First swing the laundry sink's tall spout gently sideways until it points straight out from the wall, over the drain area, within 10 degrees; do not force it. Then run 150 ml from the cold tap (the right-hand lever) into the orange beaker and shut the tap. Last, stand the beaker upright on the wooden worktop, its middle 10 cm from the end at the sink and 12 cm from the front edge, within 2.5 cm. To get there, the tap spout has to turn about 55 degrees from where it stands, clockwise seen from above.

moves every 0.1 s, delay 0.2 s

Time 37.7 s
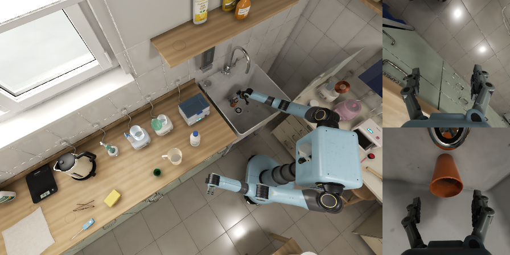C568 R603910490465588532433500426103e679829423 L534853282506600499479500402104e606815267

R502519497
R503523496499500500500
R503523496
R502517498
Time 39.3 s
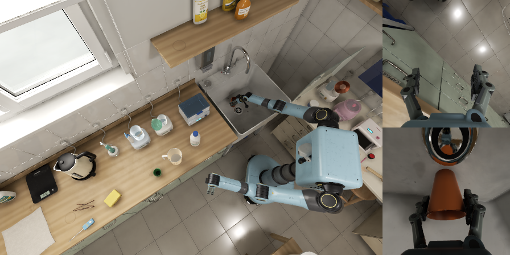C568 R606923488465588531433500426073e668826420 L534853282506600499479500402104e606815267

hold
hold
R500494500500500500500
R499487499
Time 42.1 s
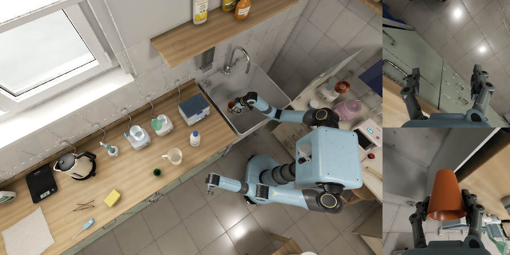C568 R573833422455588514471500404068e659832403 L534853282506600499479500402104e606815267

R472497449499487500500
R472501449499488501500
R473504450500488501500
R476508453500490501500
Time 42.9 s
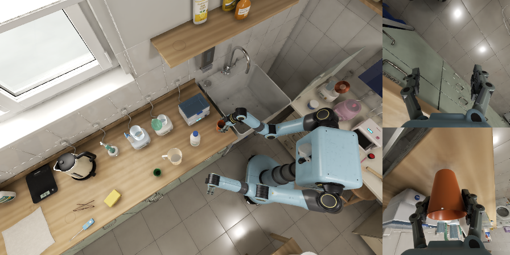C568 R551834383454589498503500400068e642828370 L534853282506600499479500402104e606815267

R500506500500499500500
hold
R501499501500500500500
hold
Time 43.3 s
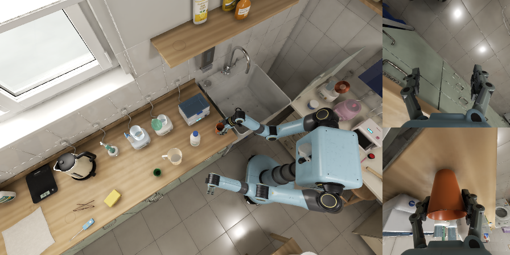C568 R551841382453588498505500400068e644830369 L534853282506600499479500402104e606815267

R501499500
hold
R501501500
R501502500
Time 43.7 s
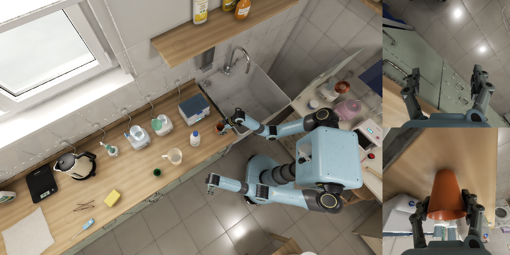C568 R551841382453588498505500400068e644830369 L534853282506600499479500402104e606815267

R501503500
R500503500
R500499500
hold
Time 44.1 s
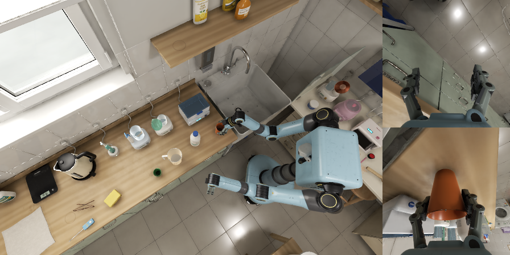C568 R551842382453588498505500400068e645831369 L534853282506600499479500402104e606815267

hold
hold
hold
hold
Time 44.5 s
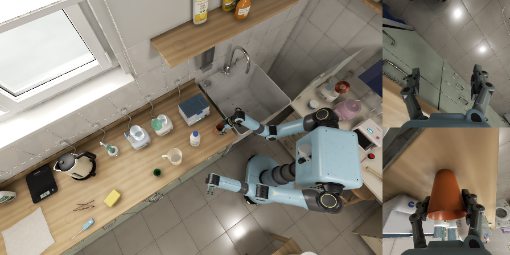C568 R551842382453588498505500400068e644830369 L534853282506600499479500402104e606815267

R501499500500500500528
hold
hold
hold
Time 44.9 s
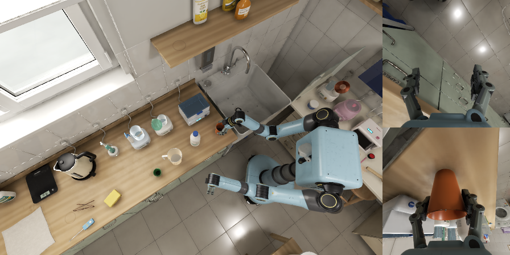C568 R551842382453588498505500400069e644830369 L534853282506600499479500402104e606815267

hold
hold
hold
R501497500
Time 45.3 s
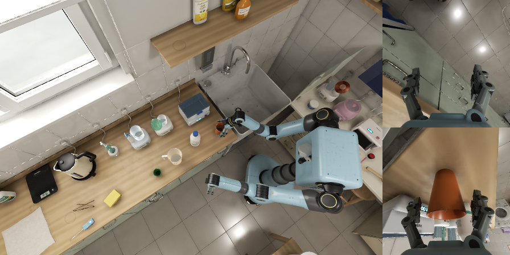C568 R551842382453588498505500400103e644830369 L534853282506600499479500402104e606815267

R502491500
R505480500
R508468500
R509460500
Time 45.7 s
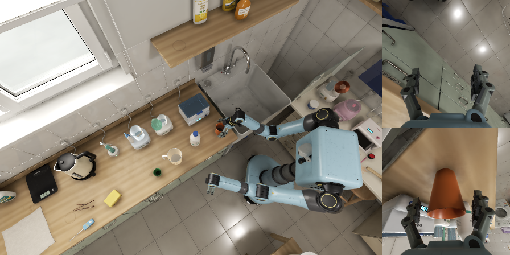C568 R551840382453588498505500400104e644830369 L534853282506600499479500402104e606815267

R509458500
R509465500
R507475500
R504486500
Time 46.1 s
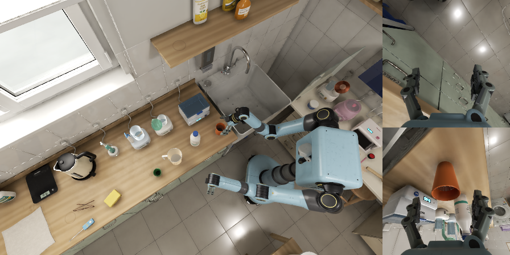C568 R554826382453588498505500400104e640826369 L534853282506600499479500402104e606815267

hold
hold
hold
hold
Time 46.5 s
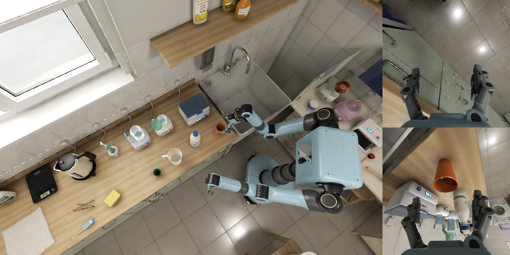C568 R556819382453588498505500400104e638824370 L534853282506600499479500402104e606815267

hold
hold
hold
hold
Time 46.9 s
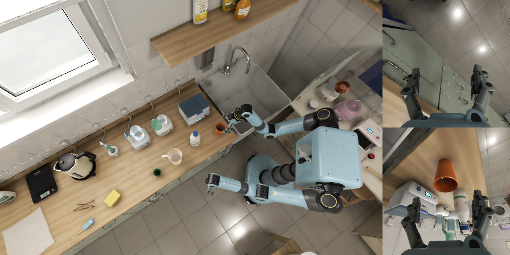C568 R556819382453588498505500400104e638824370 L534853282506600499479500402104e606815267

hold
hold
hold
hold
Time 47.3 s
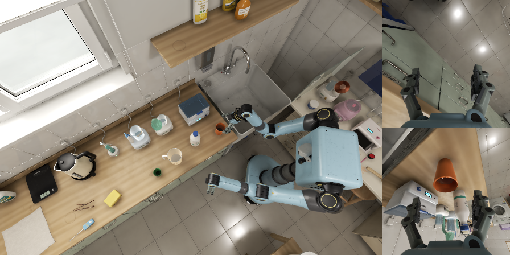C568 R556819382453588498505500400104e638824370 L534853282506600499479500402104e606815267

hold
hold
hold
hold
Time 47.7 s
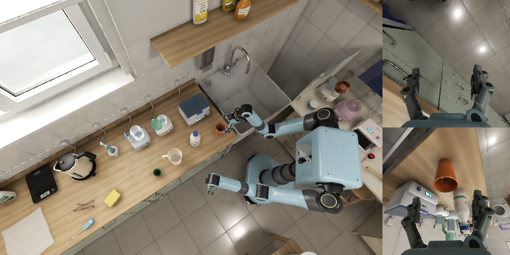C568 R556819382453588498505500400104e638824370 L534853282506600499479500402104e606815267

hold
hold
hold
hold
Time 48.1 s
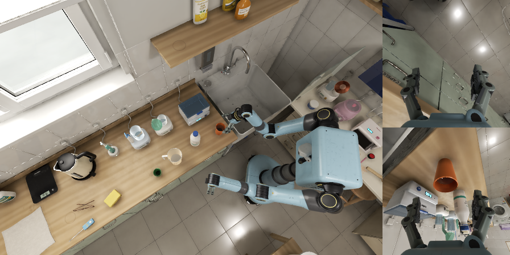C568 R556819382453588498505500400104e638824370 L534853282506600499479500402104e606815267

done
